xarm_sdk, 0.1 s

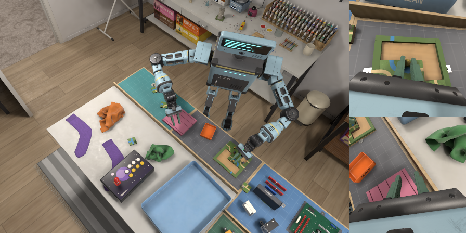R 497 -310 103, 50 42 -76, 65 -76 0, 33. L 636 149 31, 53 -49 -69, -67 -74 0, 15. Base. Camera 1467 -159 1624, -56 -10 -83, -25 97 5
right.set_servo_cartesian([496.8, -310.1, 103.1, 179.9, -40.7, 40.3])
right.set_gripper_position(257)
left.set_servo_cartesian([635.9, 148.6, 31.1, 179.9, -46.2, -42.3])
left.set_gripper_position(118)
base.move(0.0, 0.0, 0.0)

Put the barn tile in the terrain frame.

right.set_servo_cartesian([497.0, -310.2, 102.9, 179.9, -40.7, 40.3])
left.set_servo_cartesian([635.3, 148.7, 30.1, 179.8, -46.1, -42.3])
left.set_gripper_position(0)
base.move(-0.1, -0.1, 0.0)
